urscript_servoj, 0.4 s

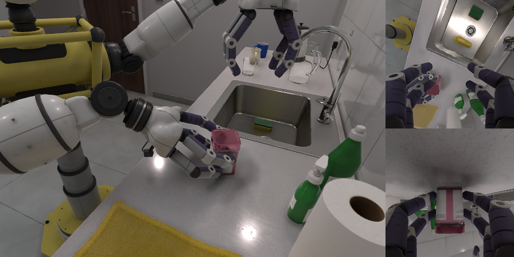R joints 86 1 -78 93 -128 52 129, 704 388 963, 42 75 -51, -87 49 -1, 71, tips 30 -49 234, 29 49 235, -29 49 234, -29 -50 235. L joints -27 130 50 85 -56 106 85, 619 566 1176, 0 1 -100, 51 86 1, 101, tips 30 63 235, 29 -63 234, -29 -63 234, -29 64 235. Torso joints 450. Camera 1092 34 1397, -69 46 -56, 53 85 4
servoj([1.5086, 0.0136, -1.3610, 1.6167, -2.2268, 0.8998, 2.2441]) # right
rq_move(165) # right
set_thumb([0.030, -0.049, 0.234]) # right
set_index([0.029, 0.049, 0.235]) # right
set_middle([-0.029, 0.049, 0.234]) # right
set_ring([-0.029, -0.050, 0.235]) # right
servoj([-0.4637, 2.2619, 0.8694, 1.4907, -0.9808, 1.8523, 1.4850]) # left
rq_move(128) # left
set_thumb([0.030, 0.063, 0.235]) # left
set_index([0.029, -0.063, 0.234]) # left
set_middle([-0.029, -0.063, 0.234]) # left
set_ring([-0.029, 0.064, 0.235]) # left
set_torso([0.450])

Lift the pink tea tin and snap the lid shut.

servoj([1.5088, 0.0312, -1.3544, 1.6452, -2.2269, 0.9118, 2.2505]) # right
rq_move(117) # right
set_thumb([0.030, -0.068, 0.234]) # right
set_index([0.029, 0.068, 0.235]) # right
set_middle([-0.029, 0.068, 0.235]) # right
set_ring([-0.029, -0.068, 0.235]) # right
rq_move(127) # left
set_middle([-0.029, -0.064, 0.234]) # left
